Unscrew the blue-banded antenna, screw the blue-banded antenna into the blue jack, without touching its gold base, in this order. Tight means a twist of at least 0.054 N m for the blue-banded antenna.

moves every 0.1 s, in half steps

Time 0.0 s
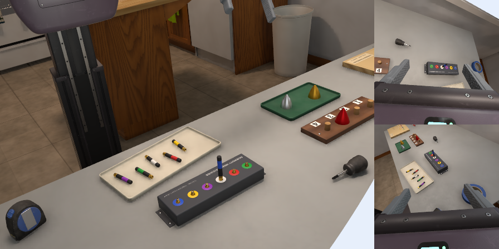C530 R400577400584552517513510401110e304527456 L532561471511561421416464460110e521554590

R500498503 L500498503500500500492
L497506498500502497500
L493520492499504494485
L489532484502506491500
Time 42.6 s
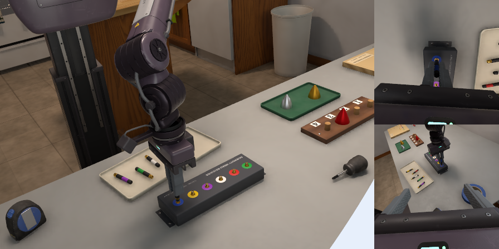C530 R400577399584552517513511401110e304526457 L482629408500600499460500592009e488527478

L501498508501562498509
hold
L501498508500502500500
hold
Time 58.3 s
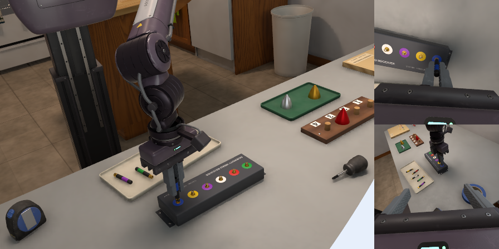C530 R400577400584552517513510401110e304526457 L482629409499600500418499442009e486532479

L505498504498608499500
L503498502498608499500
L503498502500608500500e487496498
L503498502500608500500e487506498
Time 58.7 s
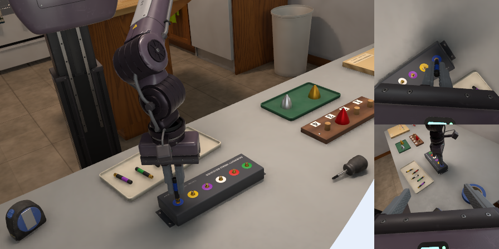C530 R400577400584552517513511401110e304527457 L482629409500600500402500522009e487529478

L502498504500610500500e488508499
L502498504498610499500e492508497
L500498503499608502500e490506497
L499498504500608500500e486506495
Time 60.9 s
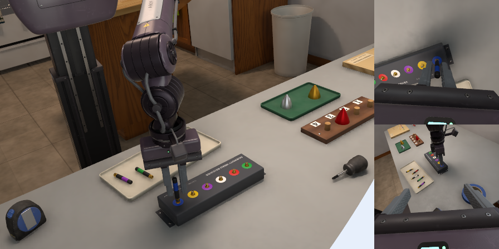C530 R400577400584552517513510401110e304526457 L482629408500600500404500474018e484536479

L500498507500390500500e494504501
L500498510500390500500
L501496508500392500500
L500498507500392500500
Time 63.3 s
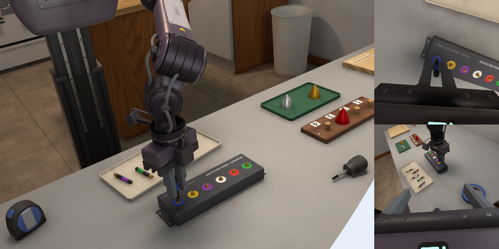C530 R400577400584552517513511401110e304527457 L482629408500600500565500576013e484543480

hold
hold
hold
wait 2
L500496507500546500500
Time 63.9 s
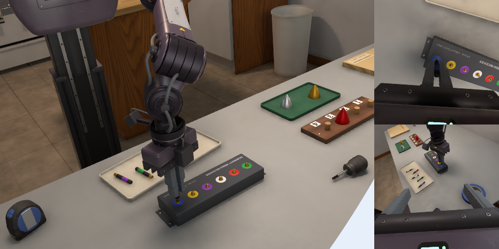C530 R400577400584552517513511401110e304527457 L482629408500600500569500573009e484543480

L500496507500594500500
L501496508498608499500
L501496508499608502500
L501496508500608500500
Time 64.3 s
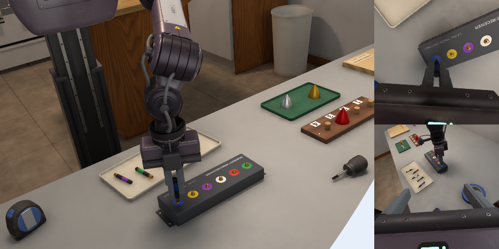C530 R400577399584552517513511401110e304527457 L482630408499600500600501499009e484542480

L501496508498608499500e486488495
L503496510500610500500
L503496510500608500500
L503496510498608499500
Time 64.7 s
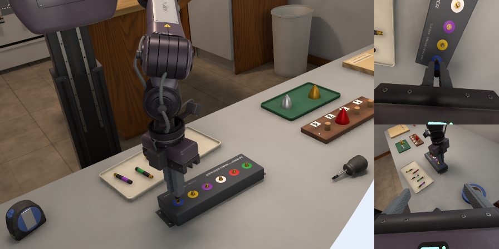C530 R400577400584552517513510401110e304526457 L482630408500600500566500425009e482540479

L504496508498608499500
L504496508500608500500
L504496508498608499500
L504496508498608499500
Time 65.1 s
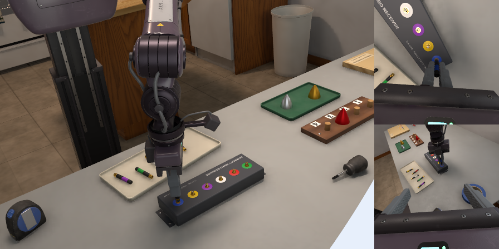C530 R400577400584552517513511401110e304526457 L482630408500600500488500401009e484539479

L505496506500608500500
L504496505500608500500
L504496505498608499500e501484498
L504496505497608500500
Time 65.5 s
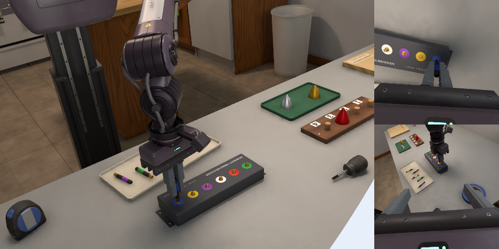C530 R400577400584552517513510401110e304526457 L482630408500600500418500442009e484537479

L504496505500608500500
L504496505498608499500
L502496504498610499500
L502496504500610500500
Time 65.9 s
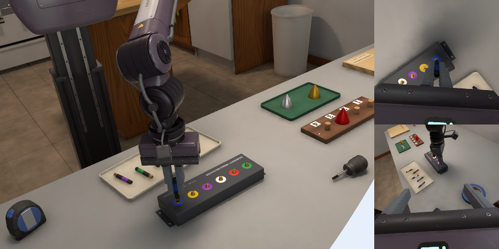C530 R400577400584552517513510401110e304526457 L482630409500600500403500522009e486533479

L502496504500608500500
L502496504498608499500
L501496506500608500500e491492498
L501496506500608500500
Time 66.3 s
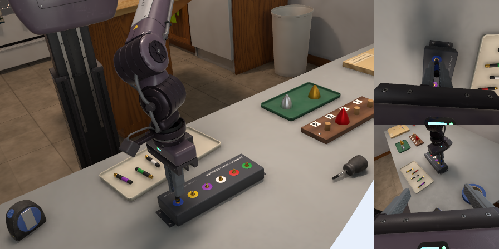C530 R400577399584552517513511401110e304527457 L482630408500600500451500587009e487529478

L501496506500600500510
L501496506500562500509
hold
L500496507500502500500
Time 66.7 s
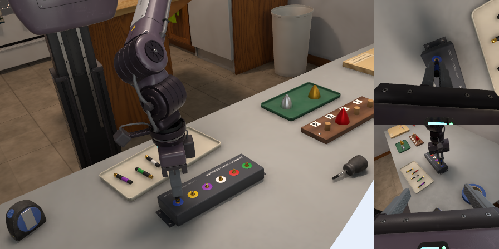C530 R400577399584552517513511401110e304527457 L482630408500600500487500599014e487526478

hold
hold
hold
hold
hold
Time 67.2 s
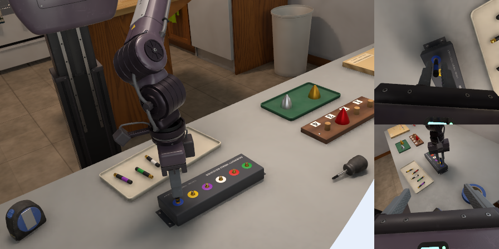C530 R400577400584552517513511401110e304527457 L482629409500600500487500599018e487526478

L500498503500454500500
L500498503500408500500
L501500506500392500500
L501500506500392500500
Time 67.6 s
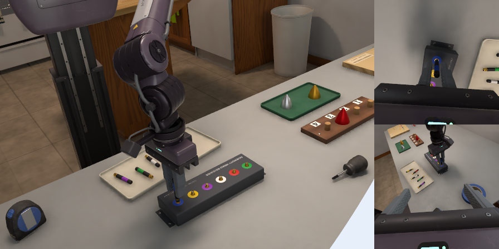C530 R400577400584552517513511401110e304527457 L482629408500600500429500570018e486530478

L501498506500392500500
L501498506500392500500
L501498506500392500500
L500498507500392500500
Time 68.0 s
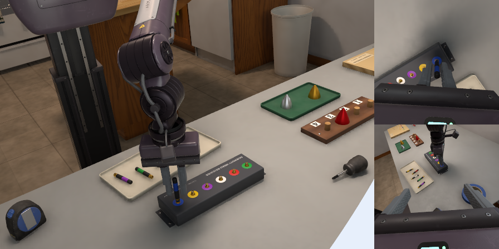C530 R400577400584552517513510401110e304527457 L482629408500600500400500494018e485535478

L501498508500392500500
L501498508500390500500e489510502
L501498508500392500500e491502498
L500498507500392500500
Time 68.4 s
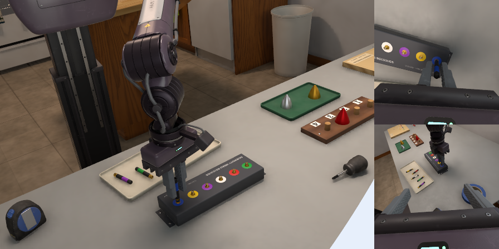C530 R400577400584552517513510401110e304526457 L482630408500600500437500422018e485536479

L500498507500390500500e490502497
L500498507500392500500
L502496507500392500500e490502497
L500498510500390500500
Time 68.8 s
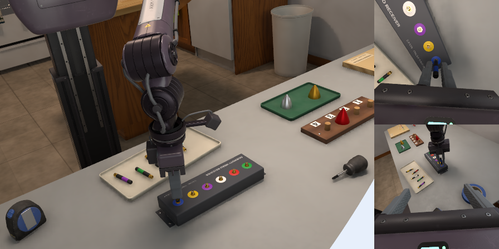C530 R400577400584552517513511401110e304526457 L482630408500600500516500401018e484537479

L501496508500392500500e492500497
L501498508500392500500
L500496507500390500500e486502495
L498500509502392501500e487498498
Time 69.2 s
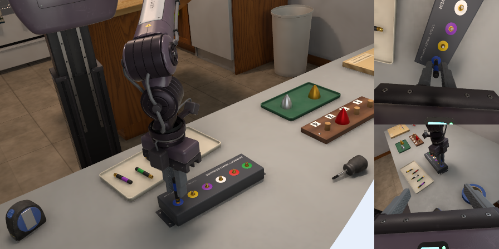C530 R400577400584552517513510401110e304526457 L482630408500600500584500446018e484537479

L500496507500392500500e488500496
L500496507500390500500
L501498508500390500500e487504500
L500500510500392500500
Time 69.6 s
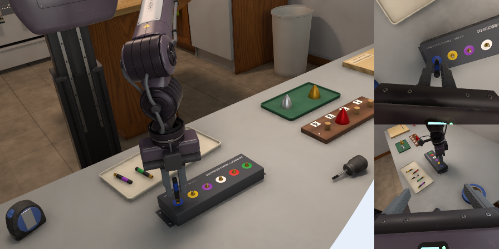C530 R400577400584552517513510401110e304526457 L482630408500600500596500527018e484537479

L502496507500392500500e490502500
L500498510499400502500
L500496507500438500500
L501500508500478500500
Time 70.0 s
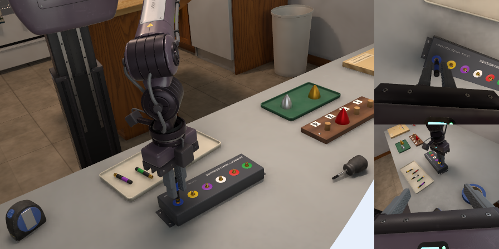C530 R400577400584552517513511401110e304527457 L482630408500600500565500576018e484537479

hold
L502496507500500500482
hold
hold
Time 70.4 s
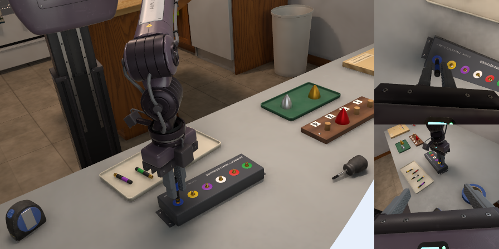C530 R400577400584552517513510401110e304527457 L482630408500600500565500576013e483537478

hold
hold
hold
hold
hold
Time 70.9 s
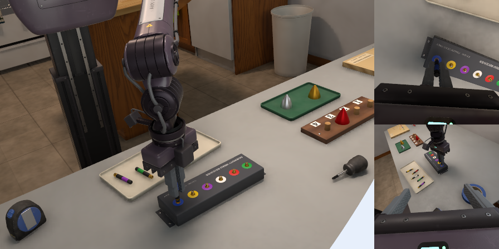C530 R400577400584552517513511401110e304527457 L482630408500600500565500576009e483537478

L500498507499548502500
L500498507499594502500
L500498507498608499500
L500498507498608499500
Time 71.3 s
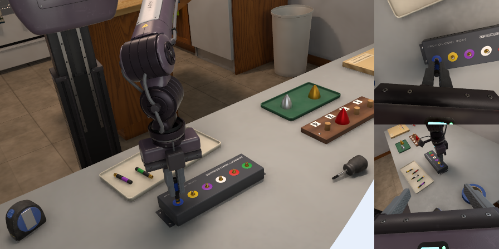C530 R400577399584552517513511401110e304527457 L482630408500600500598500519009e485536479

L501498508500608500500
L501498508500608500500
L501498508500608500500
L501498508500608500500
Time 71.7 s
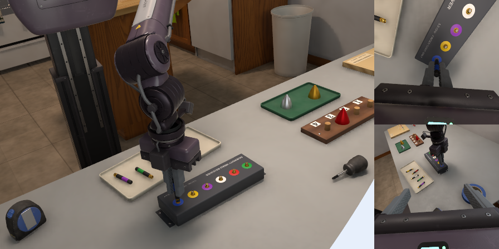C530 R400577400584552517513511401110e304527457 L482630408500600500580500440009e486532478

L502498507498608499500
L504498508500608500500
L504498508500608500500e490498497
L505498506498608499500e494506498
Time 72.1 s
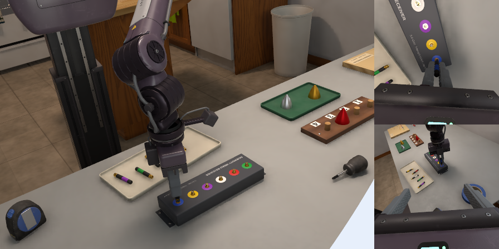C530 R400577399584552517513510401110e304526457 L482630408500600500509500400009e486529478

L505498506500608500500e488508499
L504498505500608500500e487508498
L505498504498608499500e491506498
L505498504498608499500e491506498
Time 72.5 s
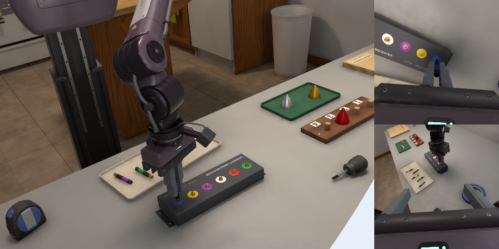C530 R400577400584552517513510401110e304527457 L482630409500600500432500427009e487529478

L505498504500608500500e488506499
L505498504500608500500e488508499
L503498502497608500500e494510498
L503498502499608502500e490508500
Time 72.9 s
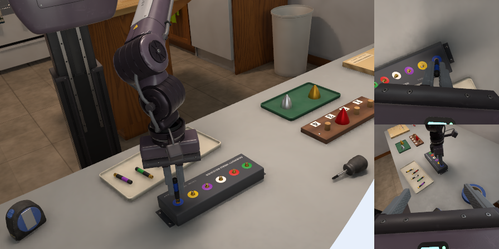C530 R400577400584552517513510401110e304526457 L482630408500600500400500501009e487529478

L502498504500610500500e487506498
L501498506498610499500e494506498
L501498506500610500500e490506500
L502498507500610500500e490506497
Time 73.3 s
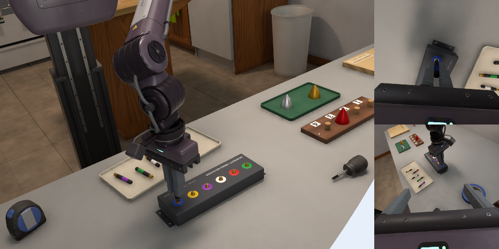C530 R400577400584552517513511401110e304527457 L482630408500600500434500575010e486529478

L501498506500610500500e488504499
L502498504499602502516
L499498504499564502500
hold
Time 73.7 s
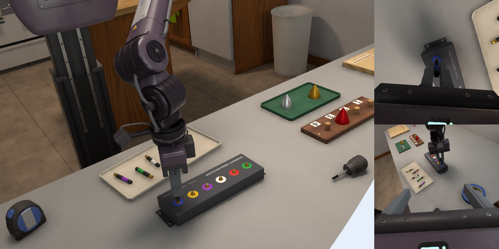C530 R400577400584552517513511401110e304527457 L482630408499600500487500599019e487527478

hold
hold
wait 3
L501480506
L501460506
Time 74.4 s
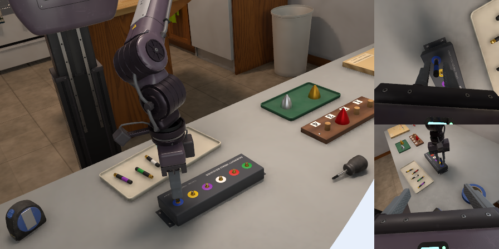C530 R400577399584552517513511401110e304527457 L482628408499600500487500599025e488526478

L504440505
L502434507498500499517
L502446504491500498500
L503464502484500498534e544480518
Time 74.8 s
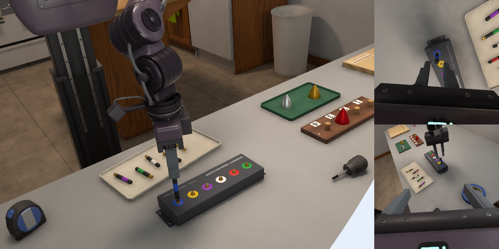C530 R400577400584552517513511401110e304527457 L482616408500600497487504599029e493516480

L503466502475500496500e558476529
L502462504470500497533e565468540
L498458509465500496500e566472545
L498456513465500496521
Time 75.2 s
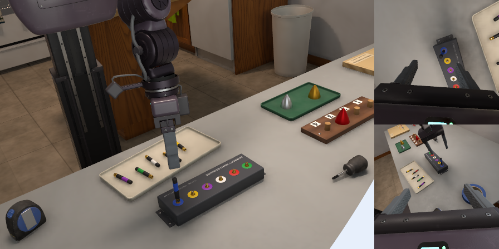C530 R400577400584552517513511401110e304526457 L482608409503597474488526596077e508510489

L498460519465500496500
L497462520465500496519
L497466523467500497500
L498468526467502497500
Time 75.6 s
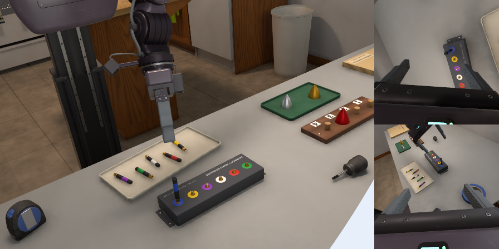C530 R400577400584552517513511401110e304526457 L482599413506586450489550586110e520506500

L499474527470502497500
L498478526472500497500
L499484522478500499500
L499488514486500499500
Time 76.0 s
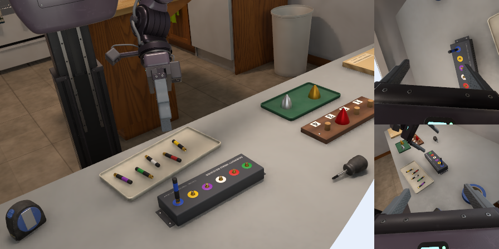C530 R400577400584552517513510401110e304526457 L481594418507574433490567573110e526506509

L500494507
hold
hold
L502500504
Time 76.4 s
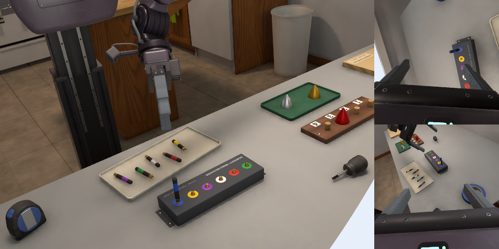C530 R400577399584552517513511401110e304526457 L481594418508572431491569571110e527506509

hold
hold
hold
hold
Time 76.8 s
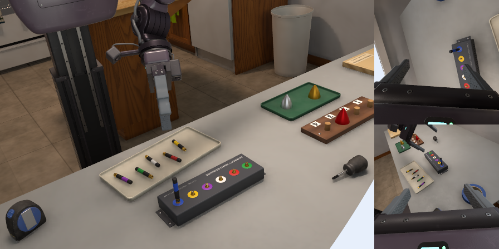C530 R400577400584552517513510401110e304526457 L481594418508572431491569572110e527506510

hold
L500498503
hold
hold
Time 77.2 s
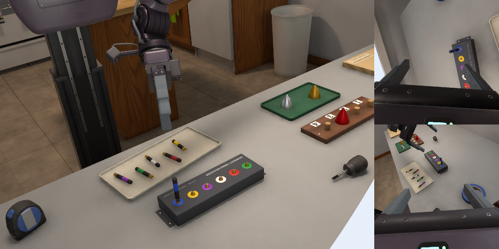C530 R400577400584552517513511401110e304526457 L481594418508572431491569572110e527506510

hold
hold
hold
hold
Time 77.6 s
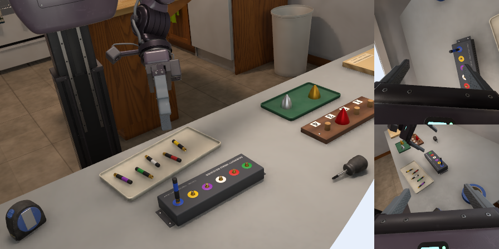C530 R400577400584552517513511401110e304526457 L481594418508572431491569572110e527506510

done
